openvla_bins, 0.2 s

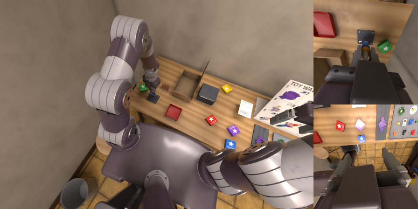R 511 81 489, 0 43 90, 94 32 -15, 94. L -30 -100 815, 0 42 91, -83 -50 23, 26. Base. Head 20 64. Camera 1628, 0 -43 -90

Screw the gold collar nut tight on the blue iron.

128 128 128 128 128 128 255 128 128 128 128 165 206 0 128 128 128 128 128
